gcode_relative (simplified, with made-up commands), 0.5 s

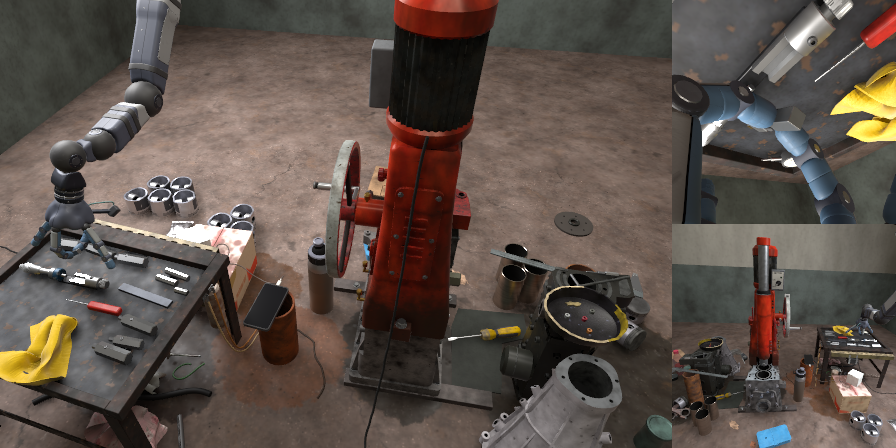R 549 -100 91, 32 -14 -94, 94 -9 33, 6, tips 0 -18 133, 110 0 133, -1 4 137, -102 0 139. Base. Camera 1245 678 907, -74 -14 -65, -18 98 0

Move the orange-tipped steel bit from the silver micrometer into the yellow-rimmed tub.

G91 G1 X-28.6 Y-18.3 Z8.8 A0.2 B-1.2 C0.3 S0.0
M100 (index) -10.3 0.0 6.7
M100 (middle) -0.2 0.1 1.3
M100 (ring) 8.7 0.0 3.9
